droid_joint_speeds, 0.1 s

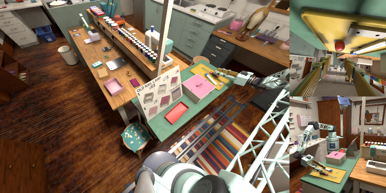R joints 20 76 62 81 75 44, 1087 -39 874, 38 88 -29, -92 40 0, 52. Torso joints 149. Base. Camera 41 245 1565, 48 27 -84, 50 -87 0

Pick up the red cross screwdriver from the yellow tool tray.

[0.00, 0.00, 0.00, 0.00, 0.00, 0.00, 0.71, 0.000, 0.000, 0.000, 0.00]
